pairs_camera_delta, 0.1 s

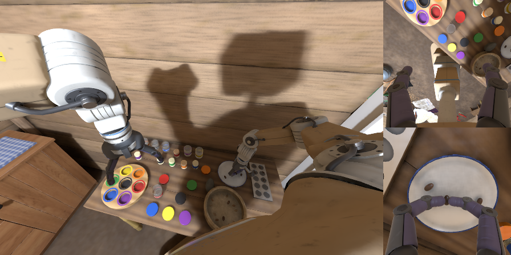R 266 282 773, 0 74 67, -91 28 -31, 5, tips 0 -11 129, 0 10 129. L -165 126 390, 0 74 67, 85 -35 39, 126, tips 0 75 146, 0 -74 147. Base. Head -32 42. Camera 746, 0 -74 -67

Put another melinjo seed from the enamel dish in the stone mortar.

R: position x=+0 y=-8 z=-8 rotation rx=-0.1 ry=+0.1 rz=+0.0 grip=-5 thumb thumb_x=+0 thumb_y=+3 thumb_z=-2 index index_x=+0 index_y=-6 index_z=-2 | L: position x=+0 y=+0 z=+0 rotation rx=+0.1 ry=+0.1 rz=+0.0 | base forward=+0 left=+0 turn_left=+0.0
